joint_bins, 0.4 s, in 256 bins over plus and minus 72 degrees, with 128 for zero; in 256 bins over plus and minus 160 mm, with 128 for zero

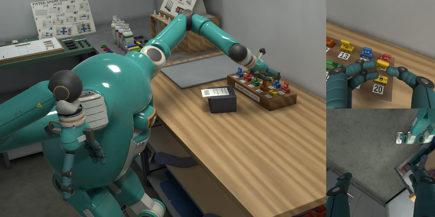R joints 127 145 -68 128 122 -116 -72, 202 -464 254, 0 0 -100, 0 100 0, 126, tips 0 -75 146, 12 74 147, -12 74 147. L joints 78 110 -64 120 -134 67 23, 524 538 118, 55 52 -65, 79 -58 21, 16, tips 0 20 130, 12 -17 132, -12 -11 129. Torso joints 386. Base. Camera 712 -1125 818, -35 82 -45, 93 36 -8

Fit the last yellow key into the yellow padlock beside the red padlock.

128 128 128 128 128 128 128 255 128 128 128 128 128 128 128 128 128 127 128 128 128 127 127 130 3 128 129 128 128 128 128 128 127 129 128 128 128 128
